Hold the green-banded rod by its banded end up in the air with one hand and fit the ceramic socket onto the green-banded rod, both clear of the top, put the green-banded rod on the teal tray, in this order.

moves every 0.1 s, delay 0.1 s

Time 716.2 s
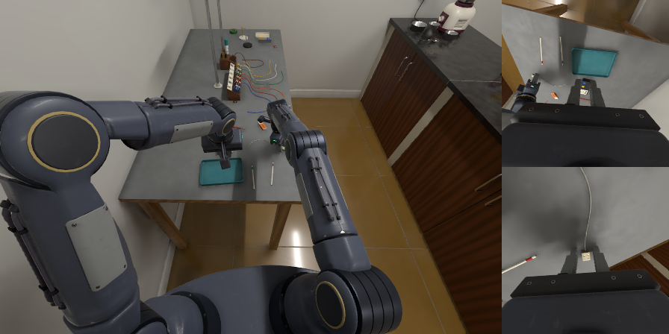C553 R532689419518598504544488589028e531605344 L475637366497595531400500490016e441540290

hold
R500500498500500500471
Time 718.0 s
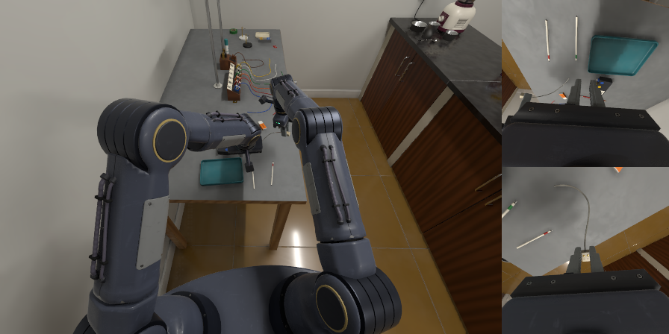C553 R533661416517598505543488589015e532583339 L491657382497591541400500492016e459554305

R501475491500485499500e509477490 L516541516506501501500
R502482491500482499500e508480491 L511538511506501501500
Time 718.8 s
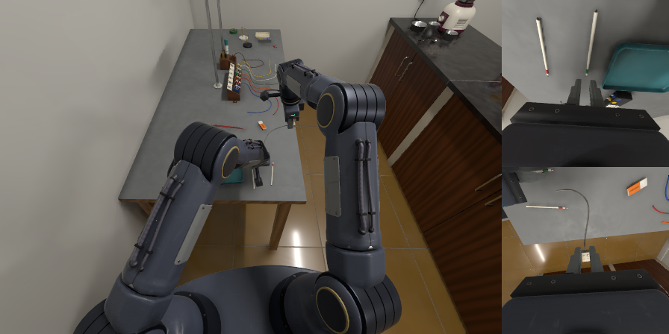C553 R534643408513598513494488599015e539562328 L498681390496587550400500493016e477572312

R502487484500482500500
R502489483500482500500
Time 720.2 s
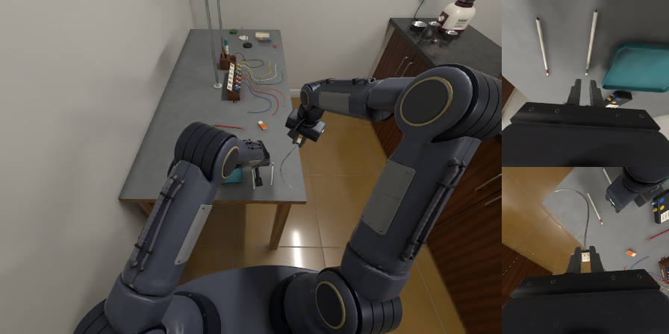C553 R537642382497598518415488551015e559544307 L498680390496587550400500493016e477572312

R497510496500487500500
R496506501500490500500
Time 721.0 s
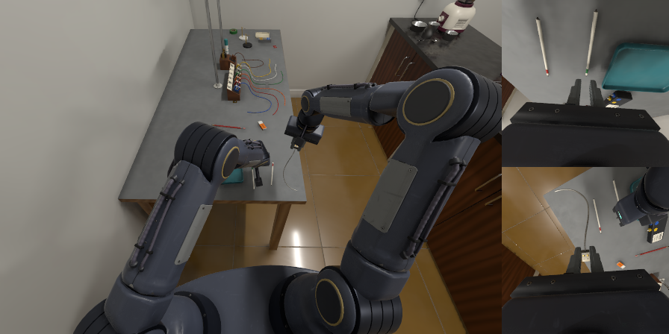C553 R536646381493598517406488533015e562546308 L498680390496587550400500493016e477572312

hold
hold
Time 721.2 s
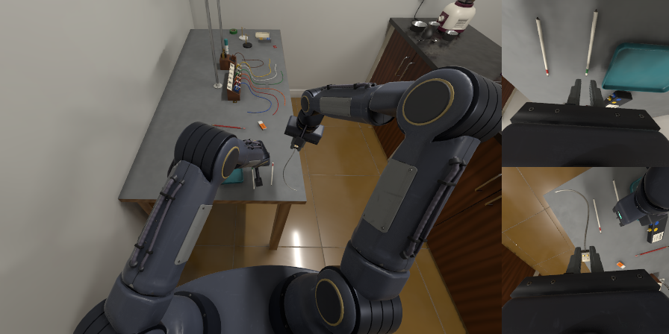C553 R536646381493598517406488533015e562546308 L498680390496587550400500493016e477572312

hold
L498508500
L497517501
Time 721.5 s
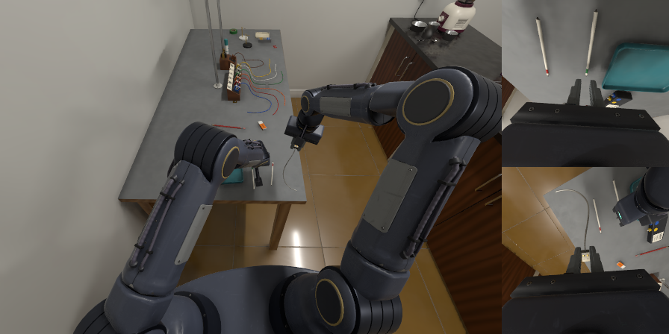C553 R536646381493598517406488533015e562546309 L498681390497587550400500493016e477572312

L498518500
L499513499
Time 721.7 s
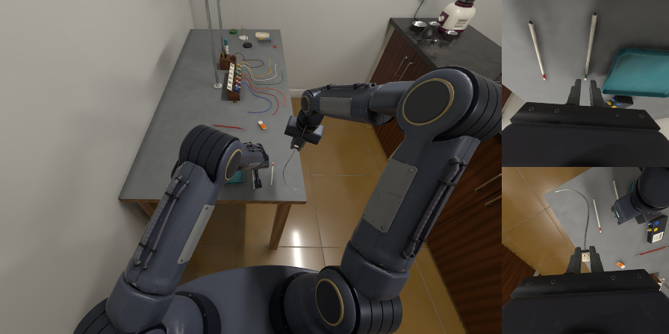C553 R536646381493598517406488533015e562546308 L497685390496587550400500493016e478575313

L500510498
L499506499
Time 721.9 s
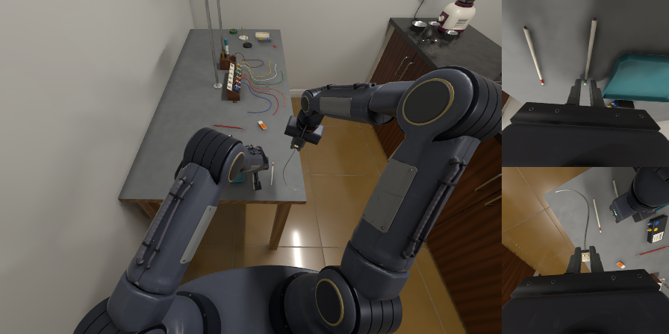C553 R536646381493598517406488533015e562546308 L497688390496587550400500493016e479577314

hold
hold
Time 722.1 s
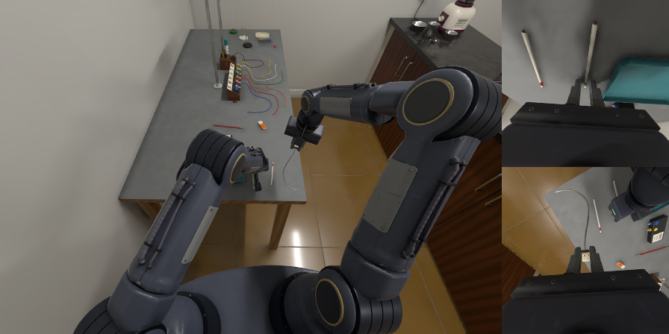C553 R536646381493598517406488533015e562546308 L498689390496587550400500493016e479579314

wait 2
L499500500500501499484
hold
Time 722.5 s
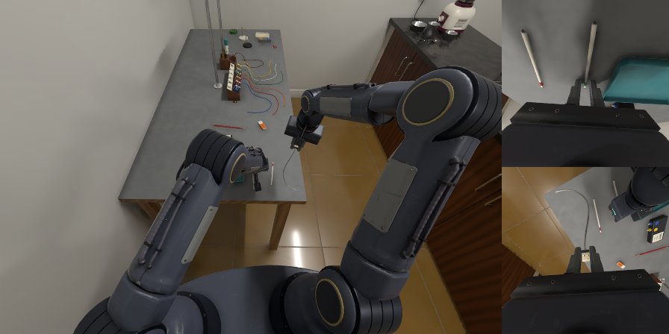C553 R536646381493598517406488533015e562546309 L498689390497587550400500493016e479579314

L499500499501500500500
L500500499
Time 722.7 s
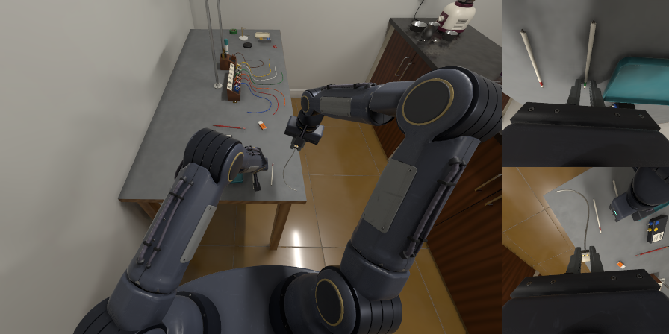C553 R536646381493598517406488533015e562546309 L497689390498587550400501494016e478578315

hold
hold
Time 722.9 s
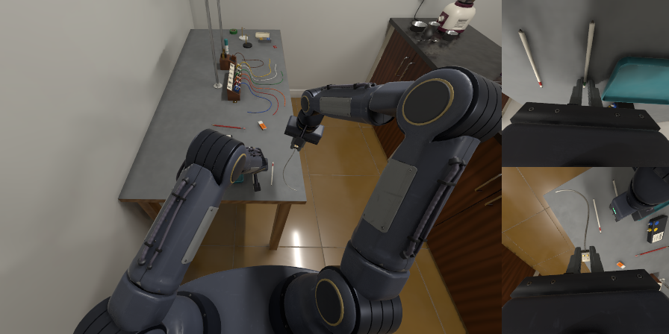C553 R536646381493598517406488533015e562546309 L497689390497586550400500494005e480578314

hold
hold
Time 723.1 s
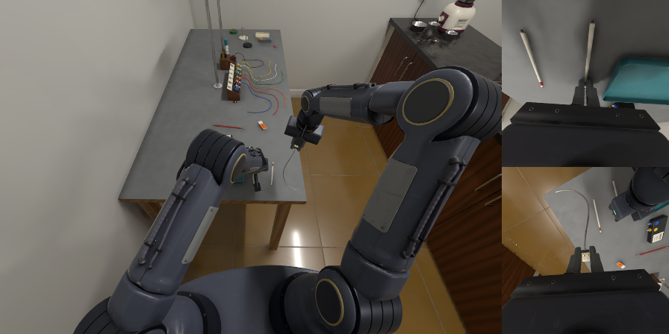C553 R536646381493598517406488533015e562546309 L497689390497586550400500494004e480578314

L500500499500500500512
hold
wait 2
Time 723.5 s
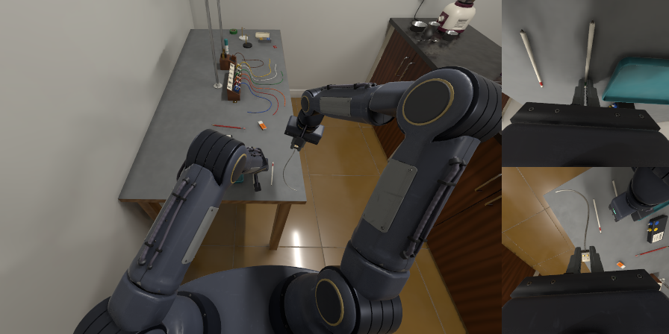C553 R536646381493598517406488533015e562546309 L498689390497586550400500494004e480578314

hold
hold
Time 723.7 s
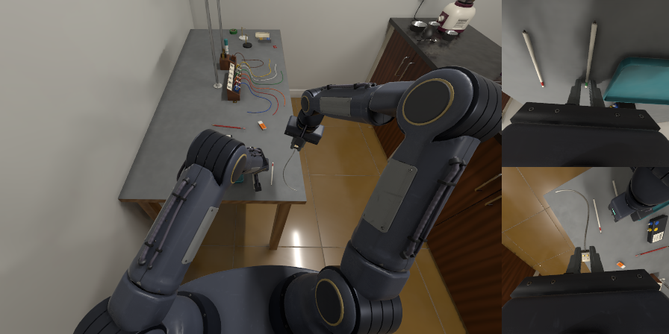C553 R536646381493598517406488533015e562546309 L498689390497586550400500494015e480579314

L498500499501500500500
L498500499505500500500
L498500499508500501500
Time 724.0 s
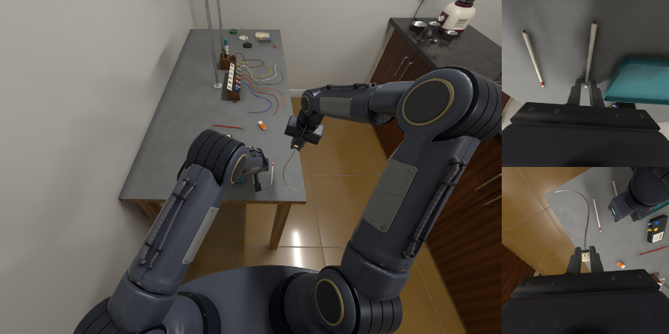C553 R536646381493598517406488533015e562546309 L498689390497586551400500494015e480578314

L499500499509500501500
L499500499508500501500
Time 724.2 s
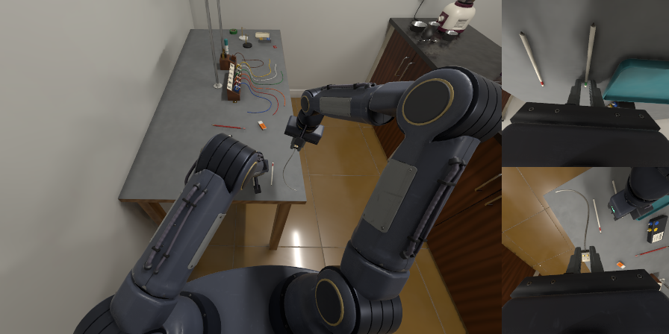C553 R536646381493598517406488533015e562546309 L498689390497583556400500494016e487579310

hold
L499500499
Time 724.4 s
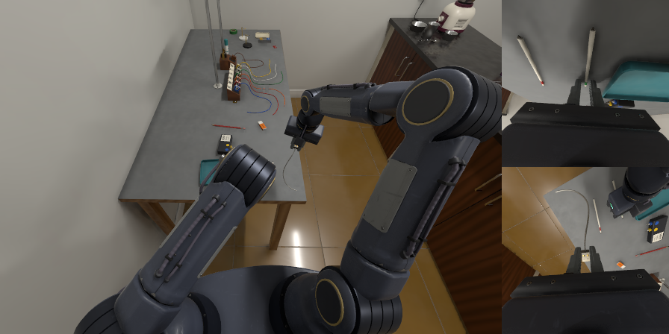C553 R536646381493598517406488533015e562546309 L498689391497579561400500494016e494582305

hold
hold
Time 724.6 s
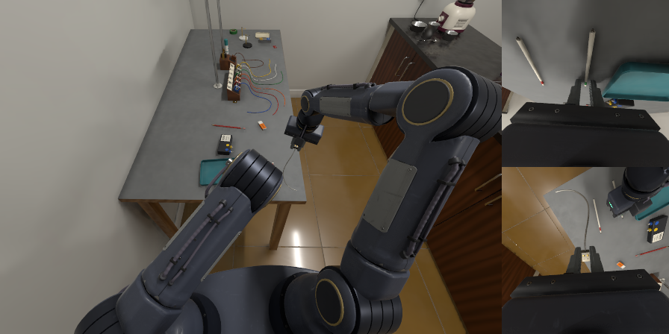C553 R536646381493598517406488533015e562546309 L498689390497579562400500494016e496582305

L499500499500499500485
hold
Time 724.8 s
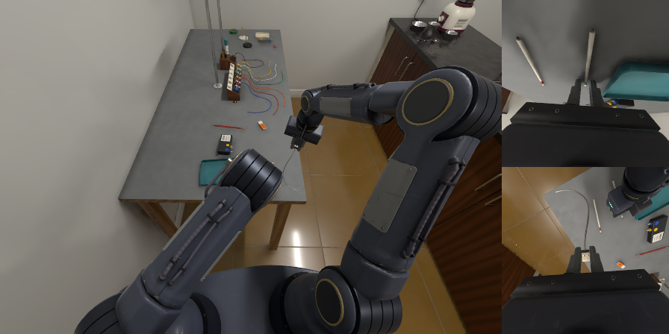C553 R536646381493598517406488533015e562546309 L498689390496579562400500494016e495582305

L499500499500500500500
hold
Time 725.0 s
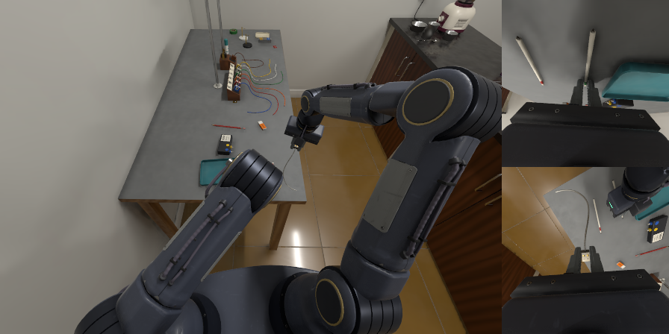C553 R536646381493598517406488533015e562546309 L497689390496579562400500494004e496582304

hold
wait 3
R495499498500496500500 L499493498
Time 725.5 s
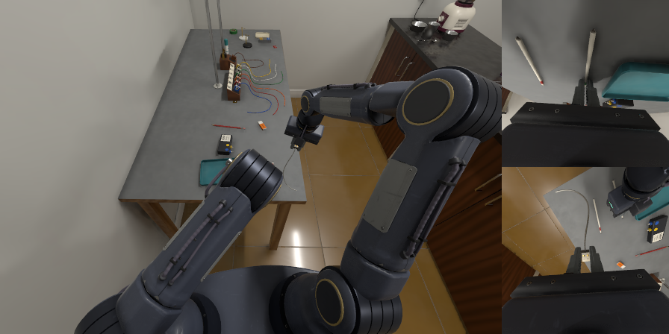C553 R536646381493598517406488533015e562546309 L497689390496579562400500494004e496582304

R491499497500492499500 L497485496500501500500
R487499496500489499500 L494476493500504500500
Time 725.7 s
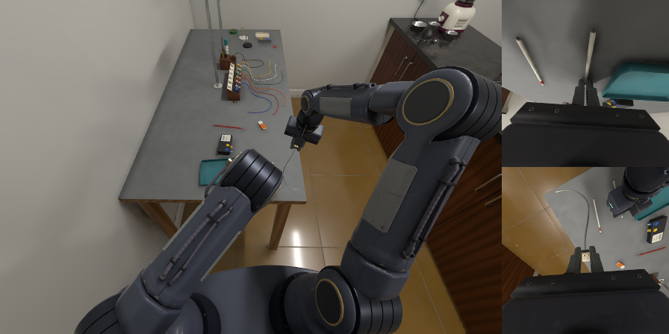C553 R536646381493598517406488531015e562546309 L497688390496579562400500494004e495581304

R484499496500486499500 L491474491500508500500
R481499496500484498500 L488473490500513500500
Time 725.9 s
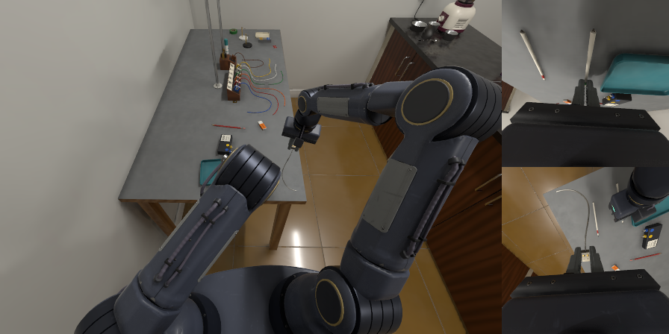C553 R533646381492598516403489523015e561546309 L496683389498579562400500496004e493576303

R479499496500482498500 L485474489500516500500
R479499496500482499500 L483476489500517500500
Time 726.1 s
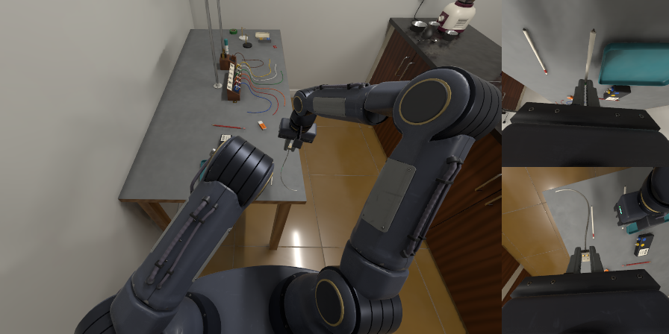C553 R529646380492599515401490511015e561547310 L494677387504579562400500506004e489570302

R480499496500482499500 L482478489500517500500e463473503
R480499496500482498500 L481479488500517499500e458475503
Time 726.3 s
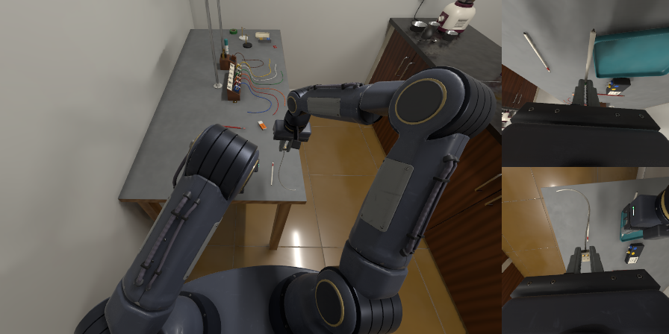C553 R525646379491599514400491497015e560547311 L490672385511579561402500519004e483563302

R480499496500482498500 L480479487499518499500e450476503
R479499496500482498500 L478480487499518500500e445479502
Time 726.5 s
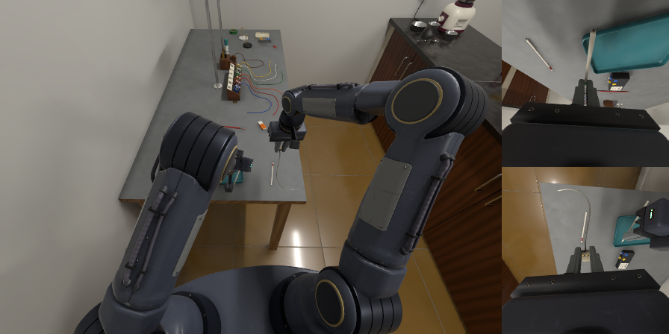C553 R521646379490599512402492484015e559548312 L486668382519578559405500531004e475558302

R480499496500482498500 L478481488500518500500e449483500
R480499495500482499500 L478482488500518500500e460487497
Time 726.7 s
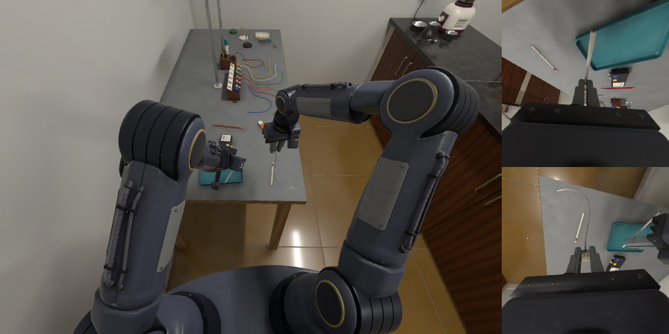C553 R516646378490599511405494471015e558549314 L482663380527579555410500544004e463553302

R480499496500483499500 L478483488500517500500e473490495
R480499496500482498500 L476484487500517500500
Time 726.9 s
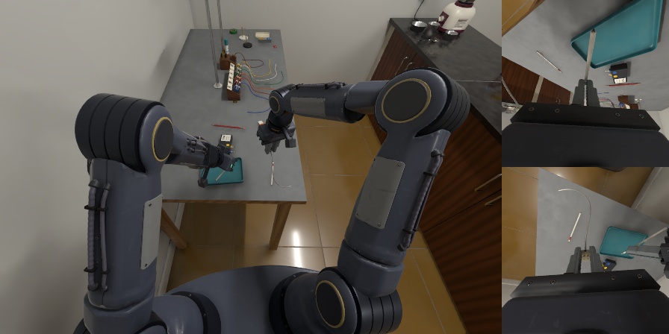C553 R512646377490599509410495458015e557550315 L477659377535579551417500556004e454549301

R480500496500482498500 L476484487500518500500
R480499496500482499500 L476485487500517500500
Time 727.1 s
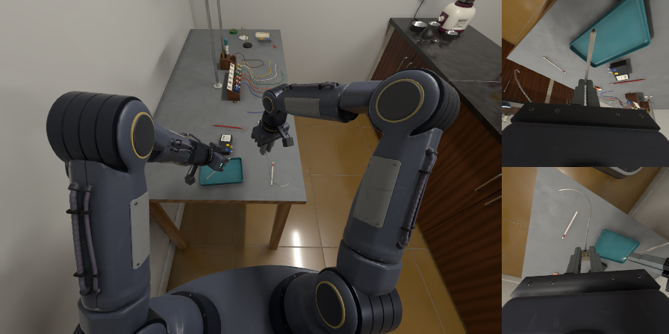C553 R507646377490599508416496445015e556551317 L472656375541579546425500566004e449547300

R480499495499482499500e494509510 L476485487500517500500
R481499496500482498500e493509510 L476486488499518500500
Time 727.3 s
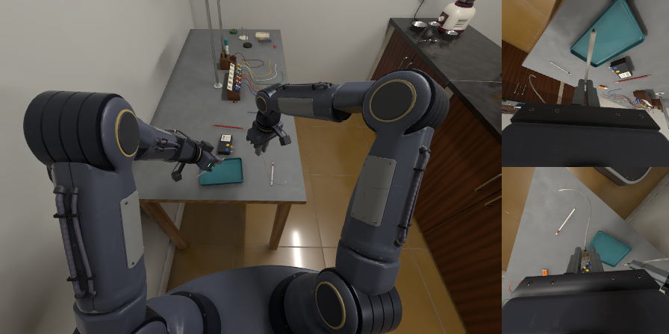C553 R503646376490599506425497434015e554552318 L467652372547578541435500576004e445546298

R481500496500482498500 L476486488499518500500
R480499496500482498500 L479489489500515500500
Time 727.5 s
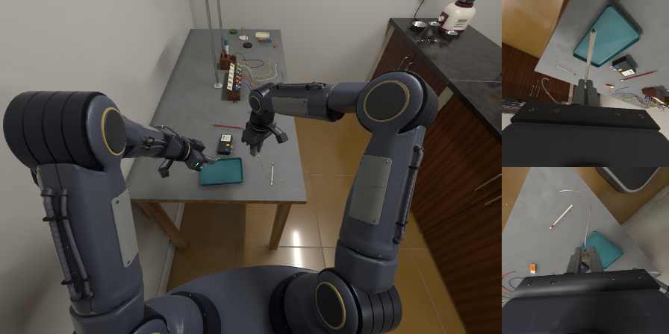C553 R499646375491599504435497424015e553554321 L461649370552579533446500584004e442545298

R480499496500482499500 L482490491500512500500
R480499495500482499500 L486493493500509500500
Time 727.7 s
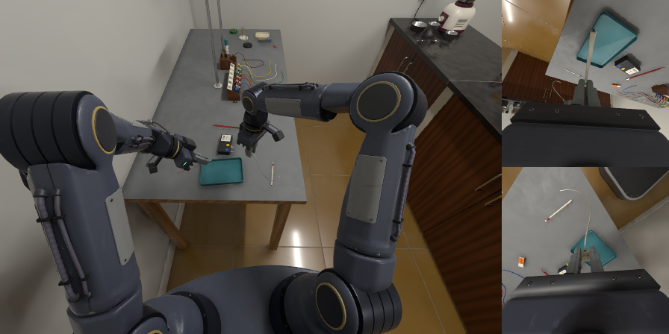C553 R495646375492600503445498416015e551556322 L457647367555579527456500590004e439545297

R481500495500483498500 L492495495500506500500
R481499496500483498500 L496497497500503500500
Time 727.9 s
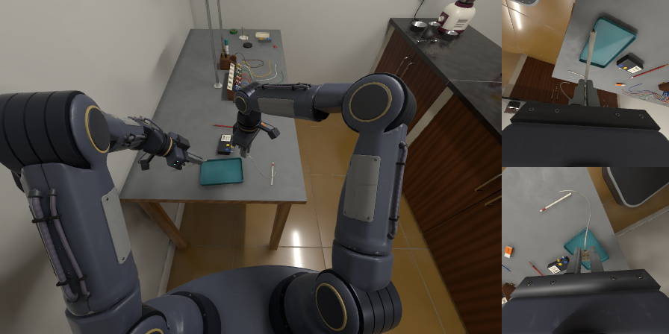C553 R490646374492600502458498409015e548557324 L453645366557579523463500593004e437545297

R480499496500482499500
R481499496500482499500
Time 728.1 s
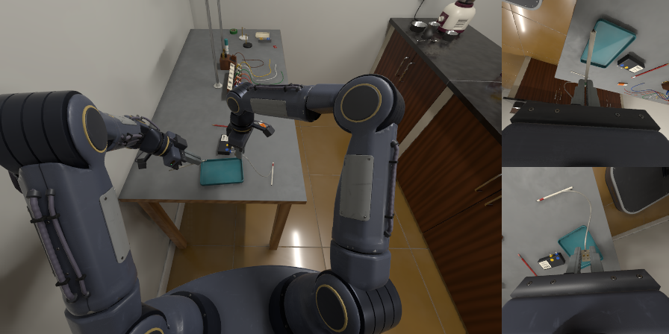C553 R486646373494600501470499405015e545559325 L452644365558579521465500594004e436545297

R481499496500482498500
R480499496500482498500
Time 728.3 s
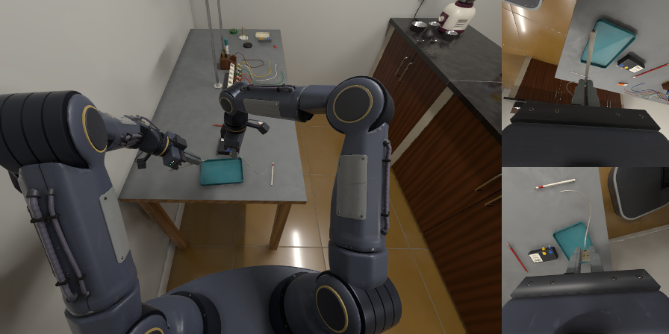C553 R482646373495600500483499401015e543560327 L452645365558579521465500594004e436545297

R481499496500482499500
R481500496500482499500
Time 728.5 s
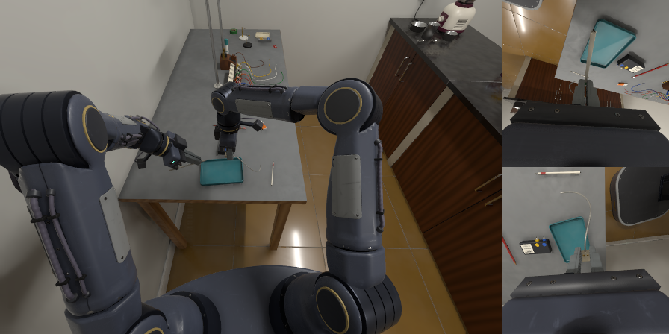C553 R477646372496600499498499400015e539562328 L452645365558579521465500594004e436545297

R481500496500482498500
R483499496500484498500
